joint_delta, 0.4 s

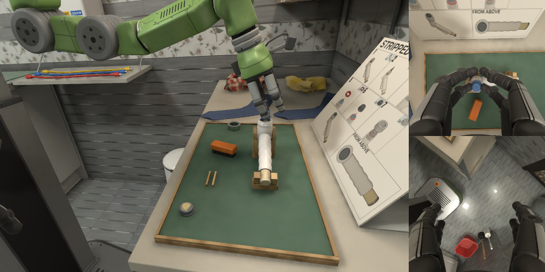R joints 6 -45 81 82 127 144 159, 404 -212 137, 11 6 -99, 76 -65 5, 126, tips 18 -74 147, 18 74 147, -18 74 147, -18 -74 147. L joints 9 -8 78 38 147 103 -122, 619 288 149, 38 7 -92, 17 -99 -1, 2, tips 18 12 144, 18 -6 143, -18 -15 146, -18 14 146. Torso joints 748. Base. Camera 686 -239 360, -38 80 -47, 92 39 -7

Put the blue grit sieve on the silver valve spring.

L500499492502505490505501i500501500m500509497r500492497 B500500500
